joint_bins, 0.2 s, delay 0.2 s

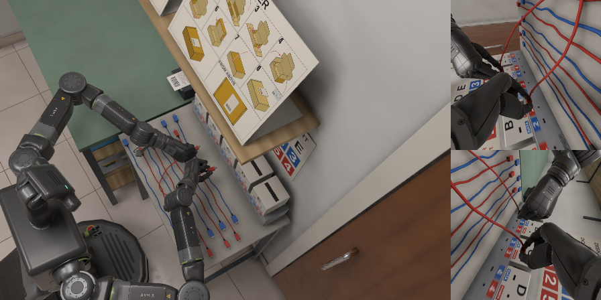R joints 97 37 -86 111 40 -48 -10, 595 -32 138, 82 -10 -56, 12 99 -1, 1, tips 15 36 124, 16 59 126, 7 45 64, -10 43 57, -21 42 52. L joints 95 47 -93 112 37 -35 -13, 597 88 86, 82 6 -56, -8 100 0, 1, tips 15 -36 124, 16 -59 125, 7 -45 63, -10 -43 56, -22 -42 51. Torso joints 183. Base. Camera 269 -489 1544, 27 32 -91, 86 -50 8

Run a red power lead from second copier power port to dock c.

129 123 124 112 139 139 114 0 128 128 128 128 128 128 128 128 128 128 128 128 128 128 128 131 120 119 110 136 142 120 2 128 128 128 128 128 128 128 128 128 128 128 128 128 128 128 129 128 128 128
